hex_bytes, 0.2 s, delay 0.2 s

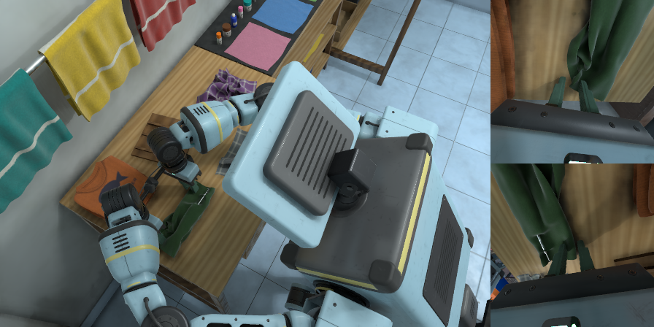R -180 991 463, 18 98 -11, -85 21 49, 22. L -265 990 310, 18 98 -10, 85 -20 -49, 26. Base. Camera 1811, -1 88 48, 100 2 0

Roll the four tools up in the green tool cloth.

7FE7E3803800800800D7F8048207FD800800800CD6800800800
